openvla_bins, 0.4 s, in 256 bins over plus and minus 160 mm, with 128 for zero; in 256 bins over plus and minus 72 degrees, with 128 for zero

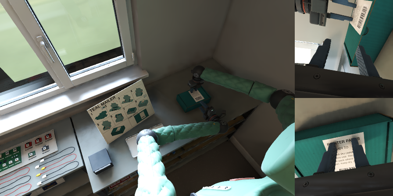R 365 -60 1389, 4 59 81, 91 -36 22, 30. L 387 53 1262, -41 -63 66, 10 69 72, 50. Base. Camera 1180, -4 -59 -80

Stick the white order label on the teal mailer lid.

135 136 110 128 128 128 69 90 145 93 128 128 128 116 128 128 128
